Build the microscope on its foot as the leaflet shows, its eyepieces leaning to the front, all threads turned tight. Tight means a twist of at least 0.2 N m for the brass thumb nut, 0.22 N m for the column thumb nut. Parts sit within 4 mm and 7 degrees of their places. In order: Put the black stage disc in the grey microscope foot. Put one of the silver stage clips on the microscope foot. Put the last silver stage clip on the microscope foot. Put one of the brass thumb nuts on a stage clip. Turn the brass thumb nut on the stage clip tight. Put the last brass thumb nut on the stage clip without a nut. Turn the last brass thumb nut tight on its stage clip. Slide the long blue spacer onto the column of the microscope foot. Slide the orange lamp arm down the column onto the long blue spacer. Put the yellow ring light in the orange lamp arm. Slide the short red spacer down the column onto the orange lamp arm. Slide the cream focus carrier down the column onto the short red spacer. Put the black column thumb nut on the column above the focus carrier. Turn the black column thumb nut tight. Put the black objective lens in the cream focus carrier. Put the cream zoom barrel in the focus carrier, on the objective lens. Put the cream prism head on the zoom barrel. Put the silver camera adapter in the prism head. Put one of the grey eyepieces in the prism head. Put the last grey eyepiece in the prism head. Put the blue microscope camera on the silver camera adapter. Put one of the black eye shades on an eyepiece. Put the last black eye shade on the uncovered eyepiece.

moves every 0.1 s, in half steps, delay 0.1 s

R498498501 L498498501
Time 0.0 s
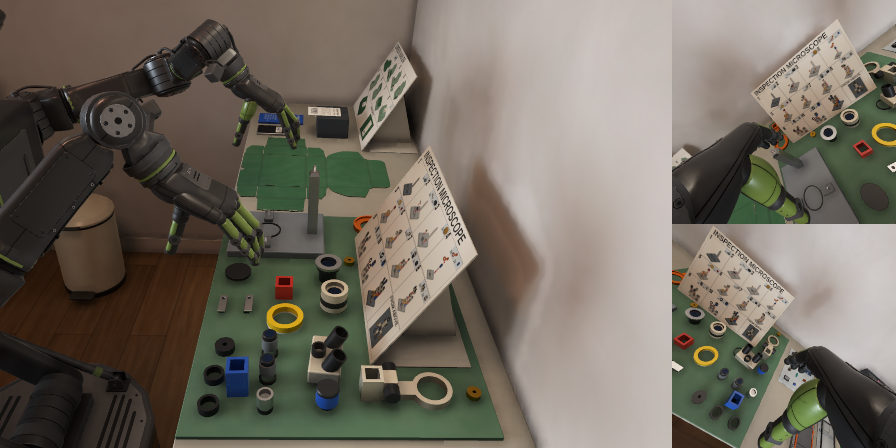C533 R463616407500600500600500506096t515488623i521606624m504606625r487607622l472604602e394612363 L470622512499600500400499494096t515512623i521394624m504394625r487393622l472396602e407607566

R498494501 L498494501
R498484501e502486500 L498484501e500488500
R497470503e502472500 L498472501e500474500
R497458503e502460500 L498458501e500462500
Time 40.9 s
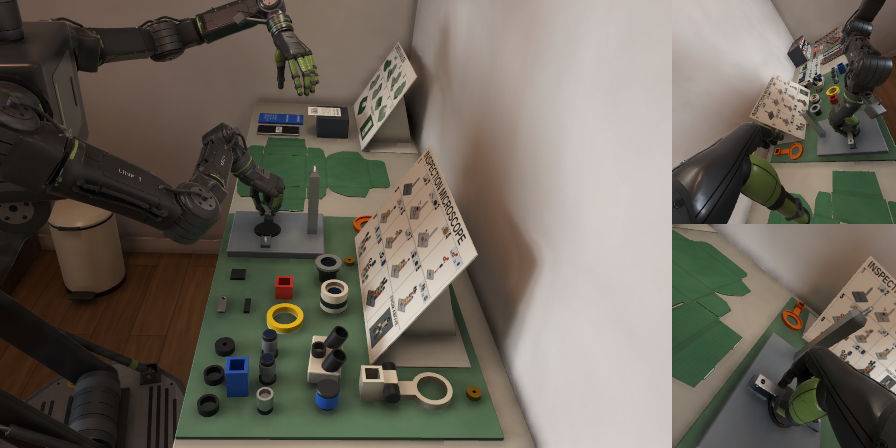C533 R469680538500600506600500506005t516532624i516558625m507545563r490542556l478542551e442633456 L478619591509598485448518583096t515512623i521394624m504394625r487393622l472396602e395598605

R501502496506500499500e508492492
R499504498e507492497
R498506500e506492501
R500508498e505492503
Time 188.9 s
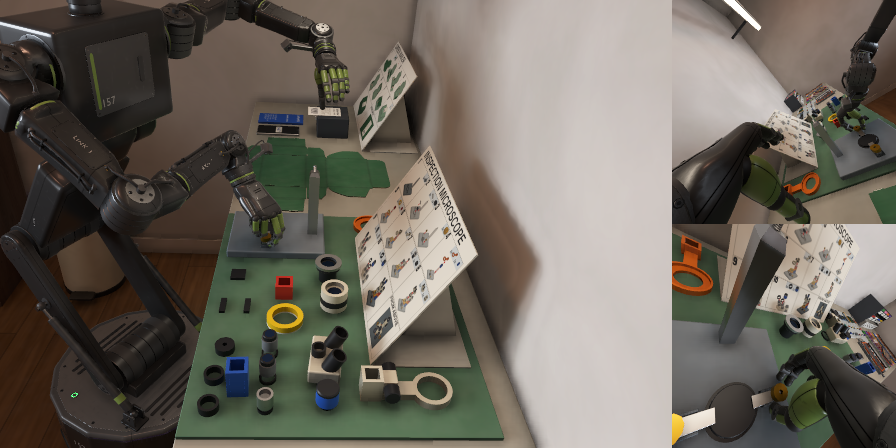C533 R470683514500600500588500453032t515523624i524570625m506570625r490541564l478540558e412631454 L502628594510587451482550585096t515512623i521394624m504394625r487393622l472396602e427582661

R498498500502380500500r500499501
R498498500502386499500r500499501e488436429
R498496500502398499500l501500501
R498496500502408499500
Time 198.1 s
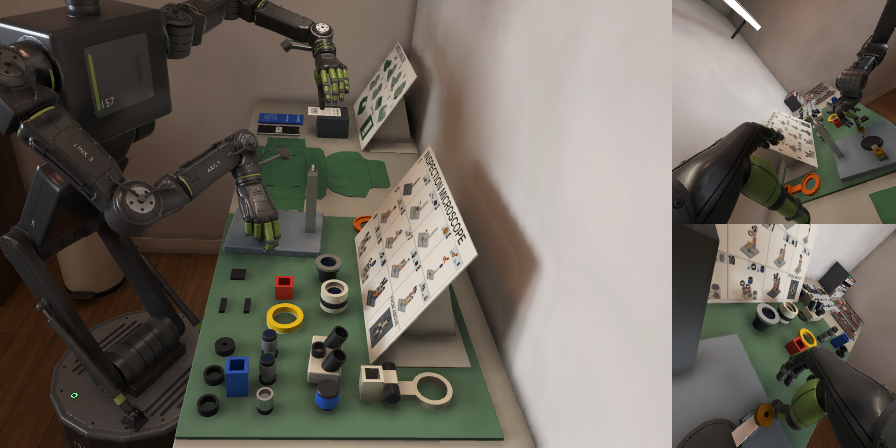C533 R470682508499600498550499414028t515527624i524569625m506570625r490541566l479539559e412640471 L501628594510587451482550585096t515512623i521394624m504394625r487393622l472396602e427582661

Rt515466499
hold
Rt513467499
R496504528502494499500
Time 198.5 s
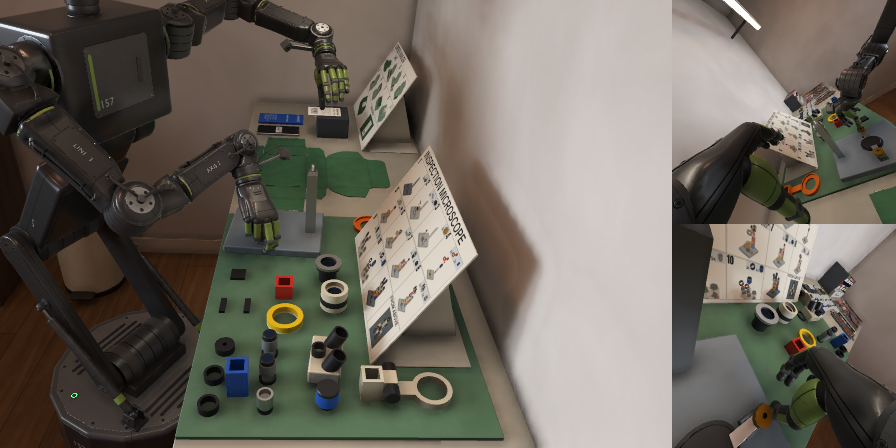C533 R471682508499600498551499414029t515525624i524569625m506570625r490541566l479539559e412640471 L502628594510587451482550585096t515512623i521394624m504394625r487393622l472396602e427582661

R495504548505464497500t512467499e509484486
R493506566509430496500e509476461
R490506559509412498500
R487506548506408499500
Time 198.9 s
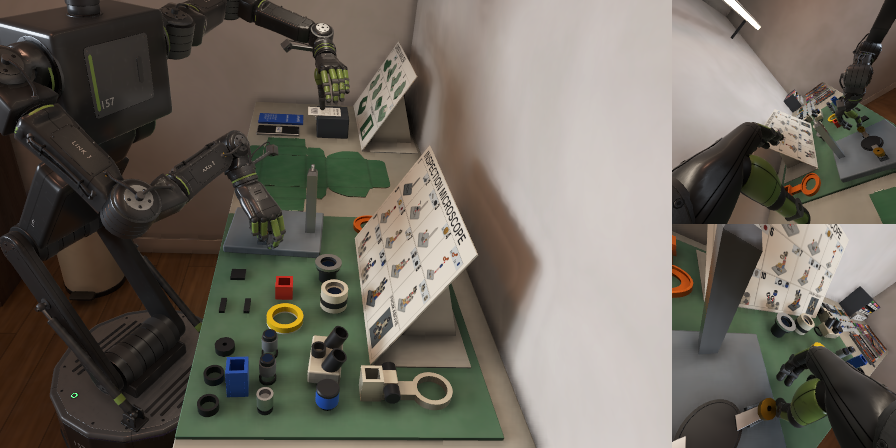C533 R472682513501600500586499449025t508530623i524569625m506570625r490541566l479539559e413635461 L502628593510587452482550585096t515512623i521394624m504394625r487393622l472396602e427582661

R486506536504408499500t518463500
R483506531504414499500t519465500
R493498513501448496500t508493499
Rt494521501
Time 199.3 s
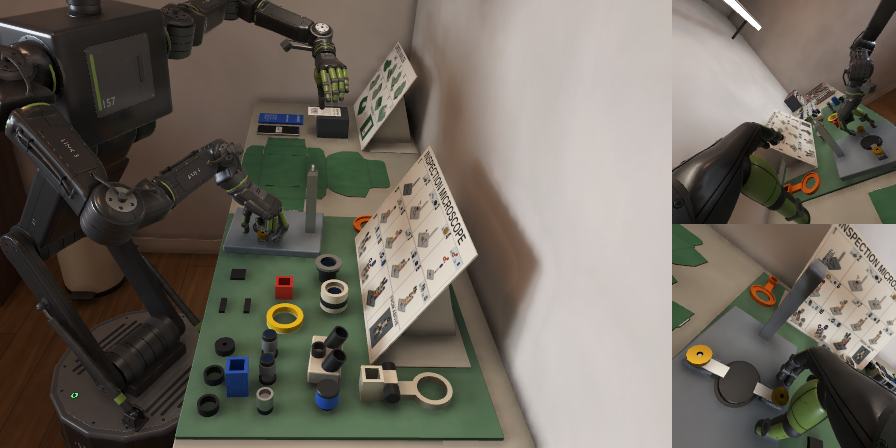C533 R469683519501600501600500495058t526496624i524569625m506570625r490541566l479539559e410631450 L501628596510587451482550585096t515512623i521394624m504394625r487393622l472396602e427582662

R502498492502498499500t490526501
Rt492520500
Rt496510499
Rt498505499
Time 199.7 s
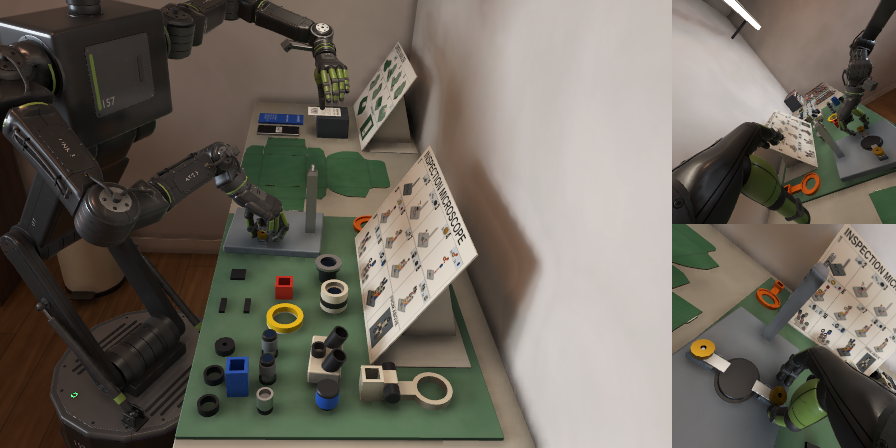C533 R470683517501600502600499496034t516520625i524569625m506570625r490541566l479539559e409631448 L502628594510587451482550585096t515512623i521394624m504394625r487393622l472396602e427582661

Rt499501499i500496500m500495500
R499496496500504500500
R498496489500506500500i500496500
R498496491498504500500i500496500m500495500
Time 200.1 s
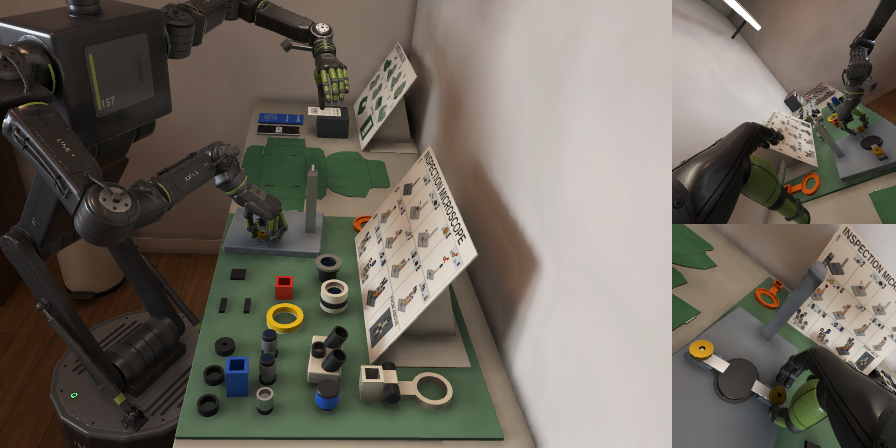C533 R470682517501600502600499494030t515520624i524566625m506565625r490541566l479539559e408631448 L502628594510587451482550585096t515512623i521394624m504394625r487393622l472396602e427582661

R499498496498502500500i500496500m500495500
R498498500498510500500i500495500
R498498500500522500500i500495500m500495500
R498498501500526500500i500495500m500495500
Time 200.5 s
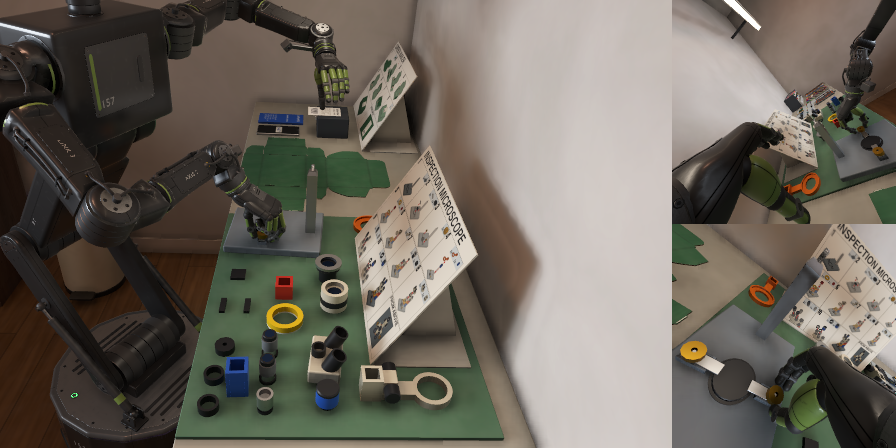C533 R470682516501600501599499486025t514520624i524560625m506560625r490541566l479539559e409632450 L502628594510587451482550585096t515512623i521394624m504394625r487393622l472396602e427582661

R498498500500526500500t501500500i500495500m500495500
R498498500500526500500i500495500m500495500
R498498500500526500500i500495500m500495500
R498498501500526500500t501503500i500497500m500498500
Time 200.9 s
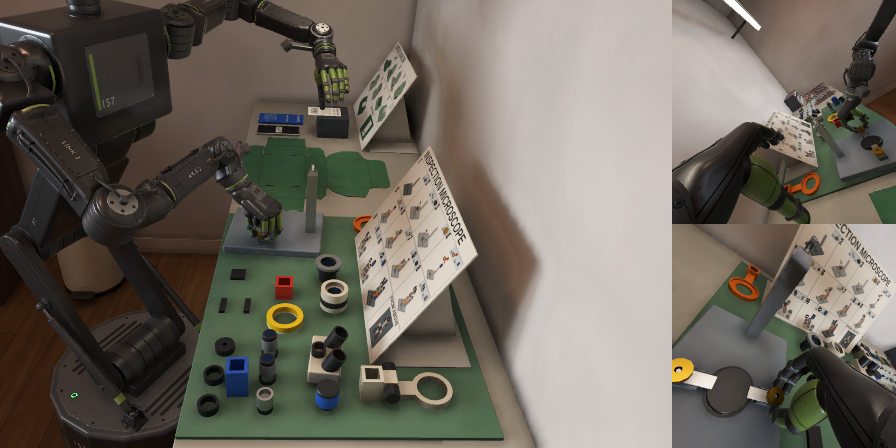C533 R470682516501600501593499464021t513518624i524555626m506553625r490541566l479539559e410635455 L502628594510587451482550585096t515512623i521394624m504394625r487393622l472396602e427582661

R498498501500526500500t502516498i499495498m500496498r500500499l500500499e510504527
R498498501500526500500t504528493i497490495m499492494r500500497l500500497
R498498500500526500500t504531491i497487494m499490493l501500497
R500498498500526500500t505532489i496486493m499490493r500500497l501501497
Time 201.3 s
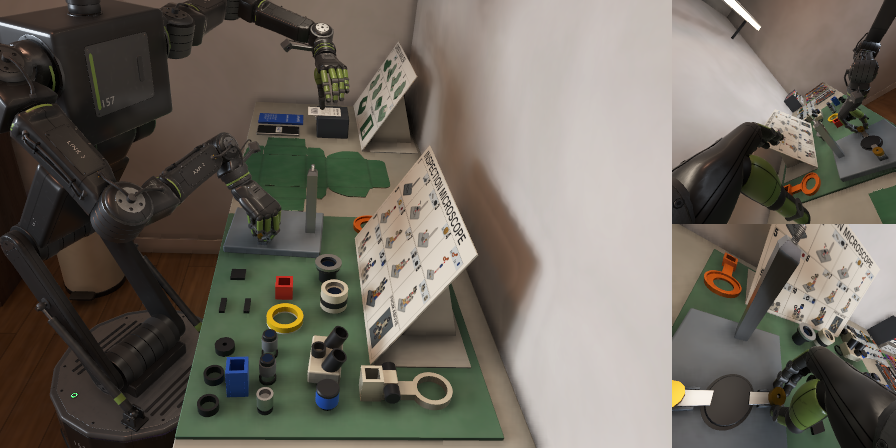C533 R469683516501600501585500447015t512523624i524555625m505551623r490540563l479539557e411637460 L501628594510587451482550585096t515512623i521394624m504394625r487393622l472396602e427582661

R500496498500526500500t506532489i496484492m500490494r500500497l501501498
R500496498500526500500i496485493l501501498
R502496499500526500500t509531490r500500497l500500498
R502496500500526500500l500500498e516494526
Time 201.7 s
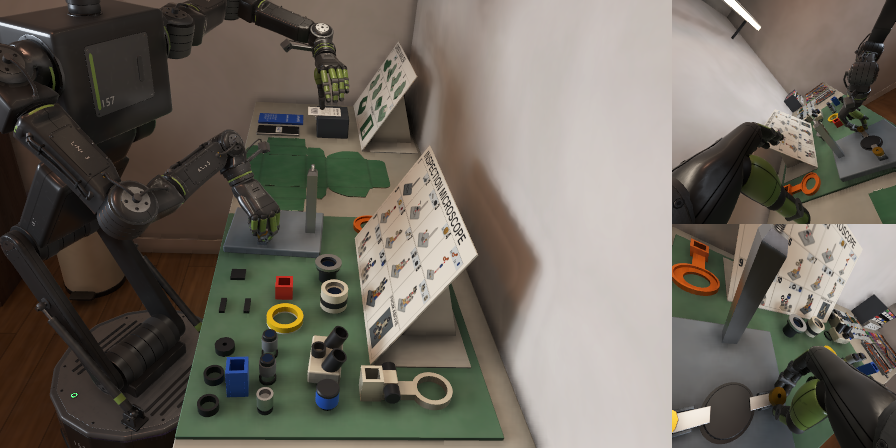C533 R469683516500600501573501432015t509523624i521554625m507552623r490540560l479540554e411639466 L501628594510587451482550585096t515512623i521394624m504394625r487393622l472396602e427582661

R502496500500526500500e522484521
R501496502499526498500t512532490m498488494r500501497l500501498
R501496502500526498500
R501496502500526500500e513492524
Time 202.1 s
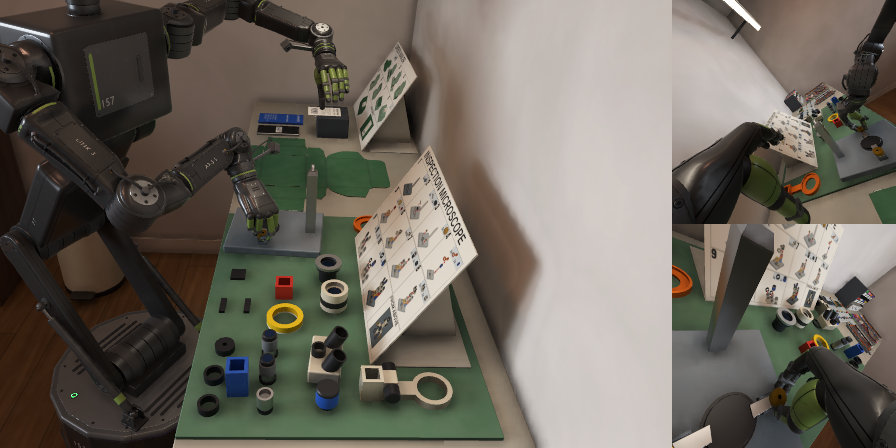C533 R469683516501600501558500419014t507524623i521553624m509552624r490541557l478541552e414638470 L501628594510587451482550585096t515512623i521394624m504394625r487393622l472396602e427582661

R501496502500524500500t515532489i499487494m496487492r500501499l500501499e520482521
R503496503500516498500
Rt518532489m496486491r500501499
hold
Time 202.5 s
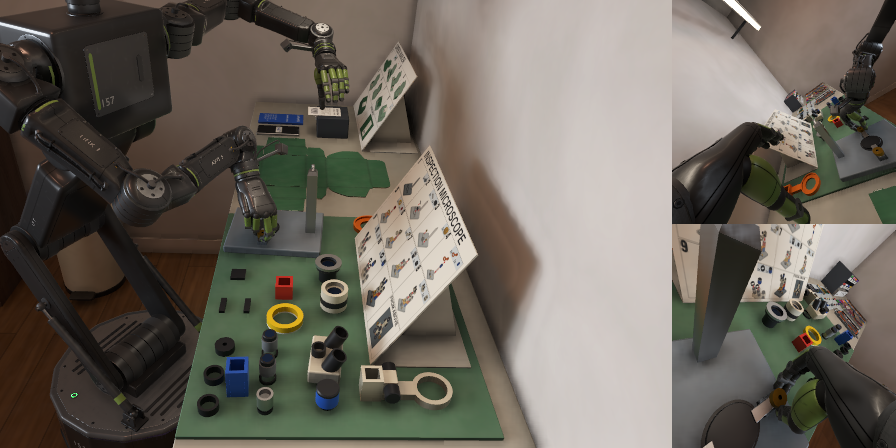C533 R469683516501600500551500414013t505524623i523552624m508553624r490542556l478542551e416636472 L501628594510587451482550585096t515512623i521394624m504394625r487393622l472396602e427582661

R503496503t520532489m497485492r500501499
R500498500500500500500
Rt521532488m497485491
Rt521532488m499488493
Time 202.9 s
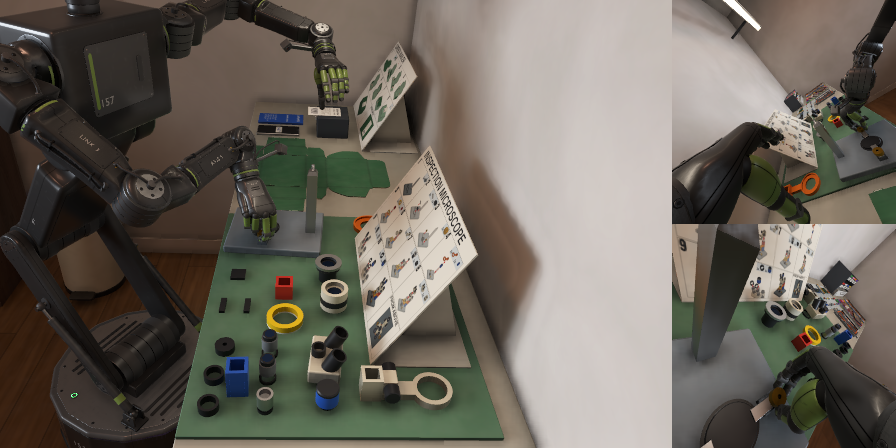C533 R469683516500600500551500414011t508525623i524554625m505549623r490543556l478542551e416636472 L501628594510587451482550585096t515512623i521394624m504394625r487393622l472396602e427582661

Ri496485493m500492495
R504498499t520531489m501493497
Rt518530490
R506498501t510515497i500491497m500497498
